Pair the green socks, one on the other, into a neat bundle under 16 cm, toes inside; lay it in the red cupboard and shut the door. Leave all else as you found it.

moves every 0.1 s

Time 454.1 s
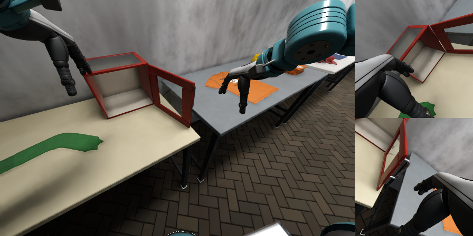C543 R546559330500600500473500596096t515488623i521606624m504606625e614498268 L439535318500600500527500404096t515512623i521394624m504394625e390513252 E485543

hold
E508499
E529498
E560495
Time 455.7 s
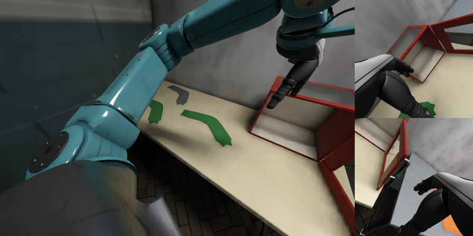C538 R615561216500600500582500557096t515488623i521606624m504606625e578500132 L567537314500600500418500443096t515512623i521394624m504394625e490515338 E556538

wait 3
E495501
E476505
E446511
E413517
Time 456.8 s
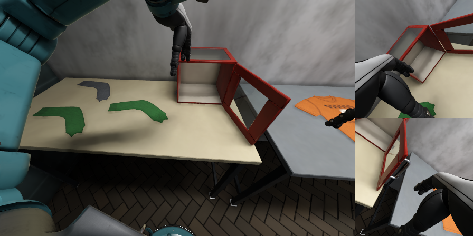C546 R594558292500600500527500596096t515488623i521606624m504606625e620497204 L495534337500600500473500404096t515512623i521394624m504394625e420512306 E516546

E405519
E440512
hold
hold
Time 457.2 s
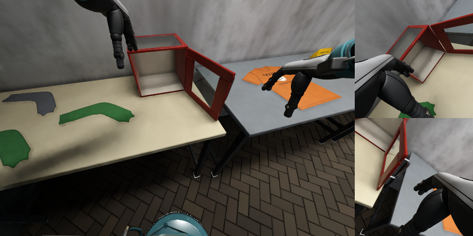C549 R573557315500600500500500600096t515488623i521606624m504606625e621496237 L466533332500600500500500400096t515512623i521394624m504394625e402510282 E500549

hold
hold
hold
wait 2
B500507501
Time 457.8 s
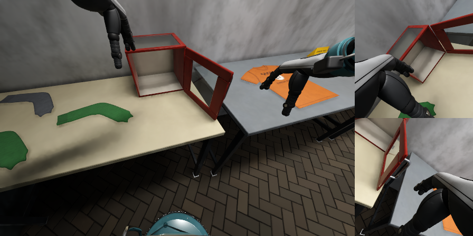C549 R572557316500600500500500600096t515488623i521606624m504606625e621496238 L465533332500600500500500400096t515512623i521394624m504394625e401510282 E500549

B500520503
B501536505
B501547507
B500551507
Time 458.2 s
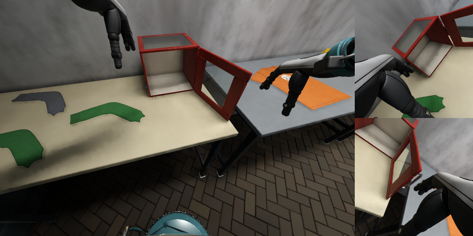C549 R572557316500600500500500600096t515488623i521606624m504606625e625496237 L465533332500600500500500400096t515512623i521394624m504394625e405510282 E500549

B500549507
B501541505
B501527504
B500511502
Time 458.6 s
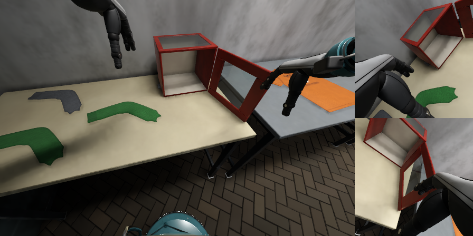C549 R573556316500600500500500600096t515488623i521606624m504606625e623496237 L465533332501600500500500400096t515512623i521394624m504394625e403510282 E500549

B503505505
B508513514
B513526525
B518537534
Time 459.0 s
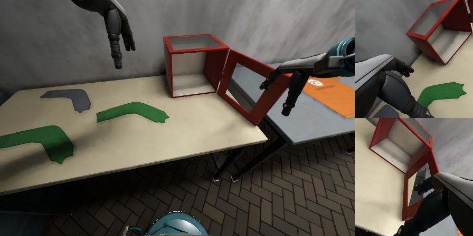C549 R572557316500600500500500600096t515488623i521606624m504606625e624496235 L465533332500600500500500400096t515512623i521394624m504394625e404510282 E500549

B522546540
B524552545
B525556549
B526557551
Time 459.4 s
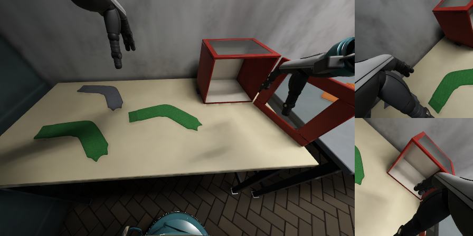C549 R572557316500600500500500600096t515488623i521606624m504606625e625496233 L465533332500600500500500400096t515512623i521394624m504394625e406510282 E500549

B526556550
B524552547
B521546542
B518539536
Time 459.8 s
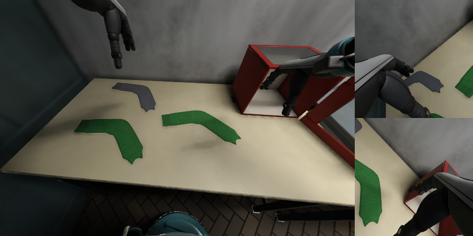C549 R572557316500600500500500600096t515488623i521606624m504606625e624495235 L465533332500600500500500400096t515512623i521394624m504394625e405510282 E500549

B515530528
B510520518
B504509508
hold
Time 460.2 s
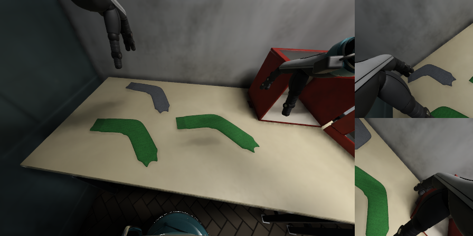C549 R572557316500600500500500600096t515488623i521606624m504606625e622495237 L465533332500600500500500400096t515512623i521394624m504394625e402510281 E500549

hold
hold
hold
hold
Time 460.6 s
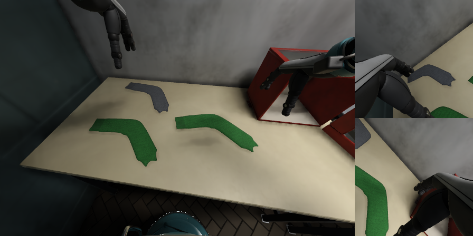C549 R572557316500600500500500600096t515488623i521606624m504606625e621496237 L465533332500600500500500400096t515512623i521394624m504394625e401510282 E500549

hold
hold
hold
L490506501500507500500t500496501i500504501m500504500
L481513502500515500500t500490501i500510501m500510500
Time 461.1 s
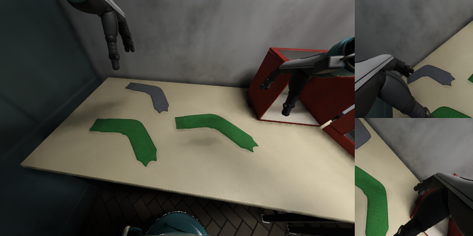C549 R572557316500600500500500600096t515488623i521606624m504606625e621496238 L464533332500600500497500400096t515511623i521395625m504394625e399512281 E500549

L476516503500518500500t500489501i500512501m500512500
L476516504500519500500t500487500i500512500m500512500
L477515503500519500500t500488500i500511500m500512500
L477516503500518499500t500488500i500511500m500512500
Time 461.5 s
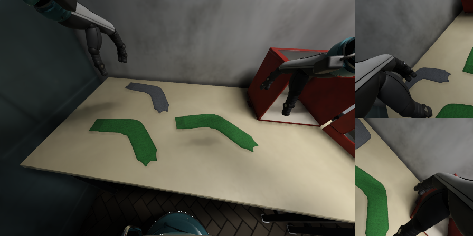C549 R572557316500600500500500600096t515488623i521606624m504606625e621496238 L453541333500600500466500406067t515494624i521413626m504411625e389521276 E500549

L476516503500518499500t500487500i500511500m500512500
L476515504500518500500t500489500i500511500m500512500
L477515503500518500500t500491499i500505499m500502499
L477516503500518500500t500501500i500501500m500501500
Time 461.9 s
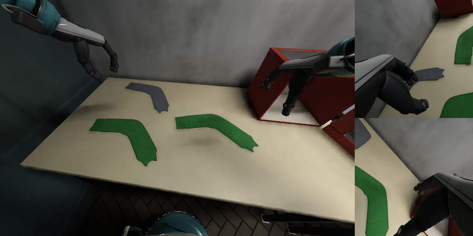C549 R572557316500600500500500600096t515488623i521606624m504606625e621496238 L443547335501600500443501418044t515482624i521424625m504422625e382528270 E500549

L476516503500518500500t500499500i500502500m500502500
L477516503500519500500t501489498i500510499m500506499
L477515503501519500500t500499500i500502500m500501500e494508493
L477516503501518500500t500495500i500504500m500502500e497506497
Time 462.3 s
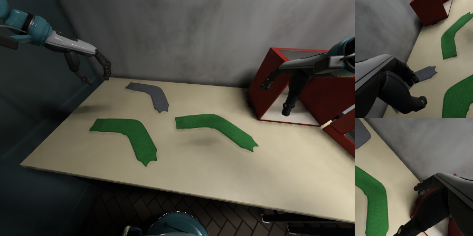C549 R572557316500600500500500600096t515488623i521606624m504606625e621496237 L433554336501600500423501436037t516478624i521428625m504425625e378533266 E500549

L476516503500518501500t499504501i500496501m500500501e499506500
L477516503500519501500e501507502
L477516504500519500500e502506503
L477515504500518500500t500502500
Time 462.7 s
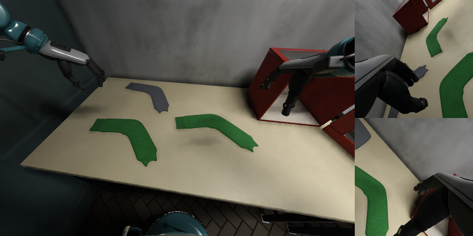C549 R572557316500600500500500600096t515488623i521606624m504606625e621496238 L423561337501600500409501459040t515480624i521426626m504425625e378536267 E500549

L477516503500518500500
L477515503500518501500
L477515504500518501500
L476516504500518501500
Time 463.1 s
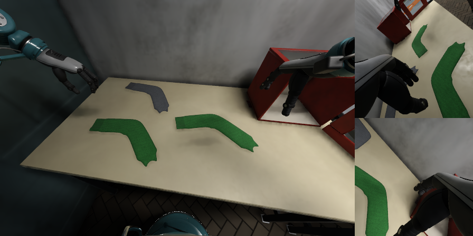C549 R572557316500600500500500600096t515488623i521606624m504606625e621496238 L413567339501600500401501484041t515481624i521425626m504425625e381538271 E500549

L477516503500519500500
L479515503501518500500
L487509502501511501500
L495503500500504501500
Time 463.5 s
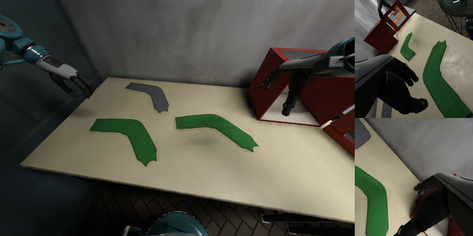C549 R572557316500600500500500600096t515488623i521606624m504606625e621496237 L406572340501600500400501505041t515481624i521425626m504425625e386539276 E500549

hold
hold
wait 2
R502500500500501501500
R506499501501502502500
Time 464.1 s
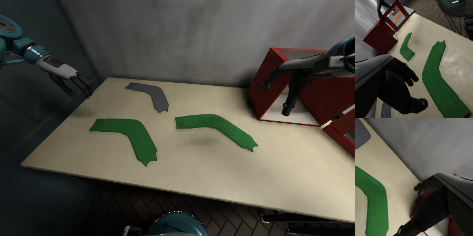C549 R572557316500600500500500600096t515488623i521606624m504606625e622496237 L406572339501600500400501505041t515481624i521425626m504425625e386539277 E500549

R511499501501504503500
R515499501501506504500
R517500501501507505500
R520501501502508507500
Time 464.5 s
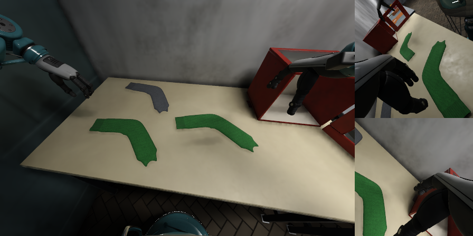C549 R578556316494600502508499600096t515488623i521606624m504606625e625501234 L406572339501600500400501505041t515481624i521425626m504425625e386539277 E500549

R522503501502509508500
R521506502501509509500
R519510502500509511500
R516513502500509512500
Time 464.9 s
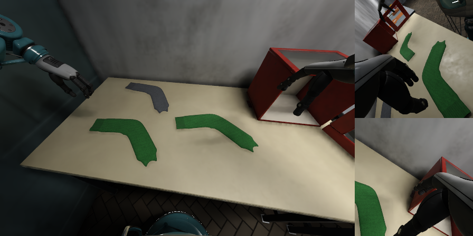C549 R586559317480598505521499598096t515488623i521606624m504606625e632514229 L406572339501600500400501505041t515481624i521425626m504425625e386539276 E500549

R512517503500508513500e513546496
R505520505499507514500e510551503
R496523508498504514500e507554510
R487525510497502514500e501552516 L500500501e501500500
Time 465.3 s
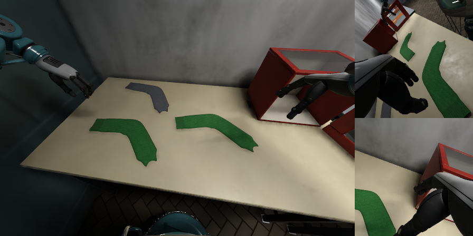C549 R588566319461592507530506595096t515488623i521606624m504606625e636535230 L406572339501600500400501505041t515481624i521425626m504425625e386539277 E500549

R476525512497500514500e496551522 Le500498500
R464522514497497513500e490550531
R453520515496494512500e484547538
R443515515496492511500e478541544
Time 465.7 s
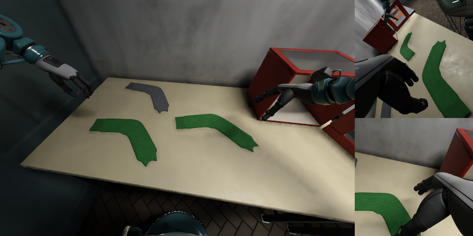C549 R573576325444583500524516596096t515488623i521606624m504606625e632556243 L406572340501600500400501505041t515481624i521425626m504425625e386538277 E500549

R434510513497489508500e473534548
R427505510498487505500e467526552
R422499506499485503500e462517553
R420494501500483500500e457508553
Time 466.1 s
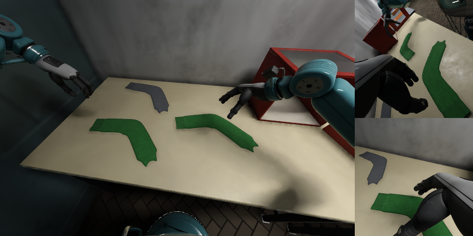C549 R543578328438577486504522598096t515488623i521606624m504606625e619567264 L406572340501600500400501505041t515481624i521425626m504425625e386538276 E500549

R420491495502483497500e454500552
R421490489504483495500e452492548
R425489483505483492500e450486543
R431488479506484490500e449480538
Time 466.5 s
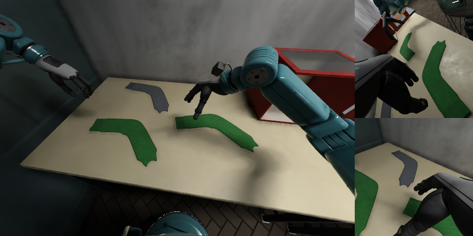C549 R510574324450583475481518596096t515488623i521606624m504606625e598565285 L406572340501600500400501505041t515481624i521425626m504425625e386538276 E500549

R437490476508485489500e450476532
R444493475509486488500e452474526
R451495475510487488500e454472520
R458496476511488488500e457472515
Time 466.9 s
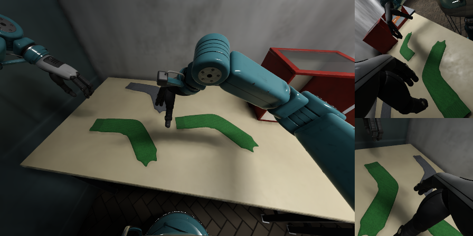C549 R486572314471593477464511593096t515488623i521606624m504606625e577553297 L406572340501600500400501505041t515481624i521425626m504425625e386538277 E500549

R465498477511490488500e460474510
R471500479511492489500e464476506
R476501482510493490500e468478503
R481501485509494491500e473481501
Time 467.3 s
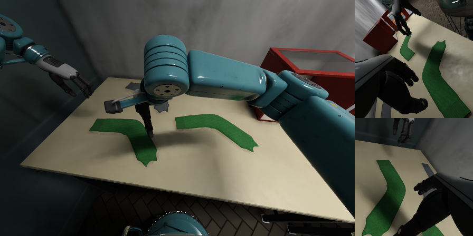C549 R474572305489599490453504588096t515488623i521606624m504606625e561543300 L406572340501600500400501505041t515481624i521425626m504425625e386538277 E500549

R485501488508495493500e477484499
R489501490506496495500e483487499
R493501493505498496500
R496501497503499497500
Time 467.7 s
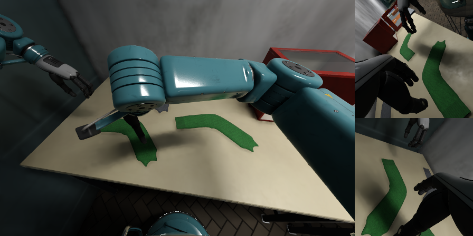C549 R470572301498600499449500586096t515488623i521606624m504606625e553537300 L406572340501600500400501505041t515481624i521425626m504425625e386538277 E500549

R498500499
hold
hold
hold
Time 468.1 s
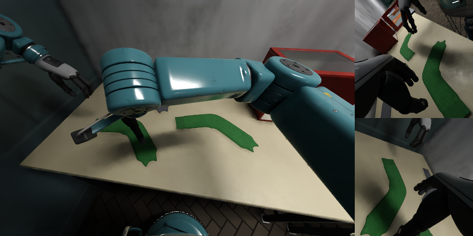C549 R469572301500600501448499585096t515488623i521606624m504606625e552536299 L406572340501600500400501505041t515481624i521425626m504425625e386538276 E500549

R500504500e498516501 L500504500e502514503
R500512500e494539502 L501512501e504533507
R500519501e489554503 L500520501499500500500e506546510
R500520501e487556502 L499521501e506546510
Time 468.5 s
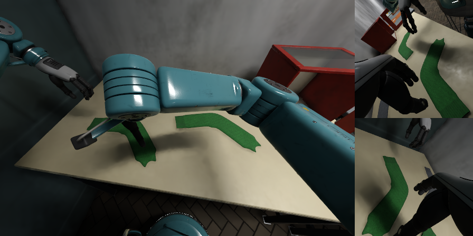C549 R469573299500600500448500585096t515488623i521606624m504606625e550545298 L406573337501600499400501505041t515481624i521425626m504425625e388545277 E500549

R500514500e486548499 L500514500e506537509
Re487534496 L500503498e505519505
R500500498 L500498499501500500500
R500499499
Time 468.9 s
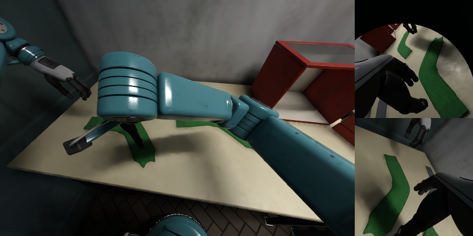C549 R469572297500600501448499585096t515488623i521606624m504606625e545557295 L406572336501600500400501505041t515481624i521425626m504425625e389551278 E500549

L500501500
hold
hold
R500509499t500505501i500495501m500494500e504501501 L500508499
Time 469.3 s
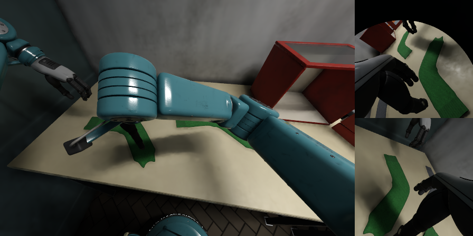C549 R469572297500600501448499586096t515488623i521606624m504606625e545556295 L406572336501600500400501505041t515481624i521425626m504425625e389552277 E500549

R499517498t500511501i500489501m500489500e508499502 L500517498e493505492
R499521498500499500500t500511501i500488501m500488500e510497503 L500521498500499500500e490504489
R499521498t500512500i500488500m500488500e510495503 L499521497e491503489
R500521498t500512500i500489500m500488500e509495503 L499521497e494506492
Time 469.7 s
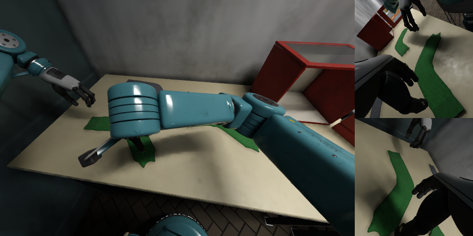C549 R469581296500600501447499585074t515502624i521590626m504592625e548555296 L406581335501600500400501504041t515481624i521425626m504425625e386554274 E500549

R500520499t500512500i500489500m500488500e508494503 L500521497
R499520499t500513500i500489500m500488500e506494502 L500521497
R499520499t500501500i500498500m500496500e505493502 L499520498
R499520498t500510499i500494499m500497499e505494502 L499519498
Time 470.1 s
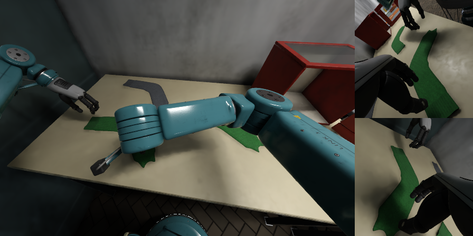C549 R468590296500600501447499585053t515513624i521581626m504580625e551553297 L405590334501600500400501504041t515481624i521425626m504425625e385557271 E500549

R500520499t499500500i500497500m500498500e503500501 L500520498500499500500
R500518499t500504500i500495500m500495500 L500518498
R500516499500499500500t500502500i500497500 L499516498
R499514499t501512498i500493499m500497499 L500514499
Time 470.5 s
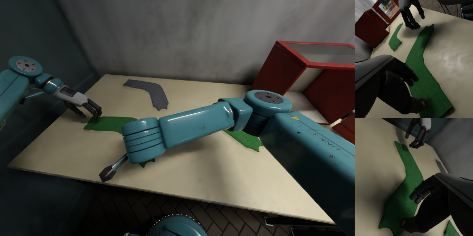C549 R468597295500600501447499585044t515517624i521575625m504576625e551554297 L405597333501600500400501503041t515481624i521425626m504425625e384560269 E500549

R500513499t502526494i500484497m500493498 L500513500
R500512500t500501500i500499500m500499500 L500512500
R500511501t499492502i500505501 L500511500
R500511500t499486503 L500511500
